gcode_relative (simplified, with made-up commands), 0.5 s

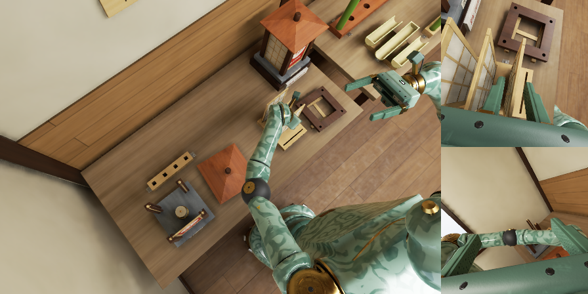R 393 -125 568, 15 99 -7, 92 -17 -35, 110. L 537 -109 187, 10 -56 -82, -97 -24 5, 30. Base. Camera 267 365 1215, 26 -13 -96, -44 -90 1

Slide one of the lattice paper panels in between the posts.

T2 G91 G1 X1.0 Y0.5 Z5.4 A0.0 B0.0 C0.0 S0.3
